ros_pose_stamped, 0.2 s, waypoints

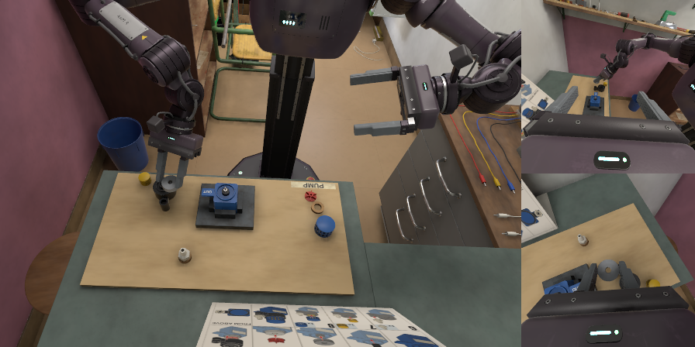R 496 -282 144, 57 -14 -81, -25 -97 0, 40. L 447 96 393, -1 -96 -29, -99 -2 10, 110. Base. Camera 910 -61 783, -59 -1 -81, -10 99 6
right_pose: {position: {x: 0.4956, y: -0.2825, z: 0.1440}, orientation: {x: 0.943, y: -0.118, z: 0.309, w: 0.038}}
right_gripper: {position: 0.0397}
left_pose: {position: {x: 0.4472, y: 0.0958, z: 0.3932}, orientation: {x: 0.595, y: -0.540, z: 0.395, w: 0.446}}
left_gripper: {position: 0.1100}
base: {forward: 0.0000, left: 0.0000, turn_left: 0.000}

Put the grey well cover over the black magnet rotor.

right_pose: {position: {x: 0.4888, y: -0.2288, z: 0.1542}, orientation: {x: 0.950, y: -0.064, z: 0.306, w: 0.021}}
right_gripper: {position: 0.0346}
left_pose: {position: {x: 0.4470, y: 0.0958, z: 0.3933}, orientation: {x: 0.595, y: -0.540, z: 0.395, w: 0.445}}
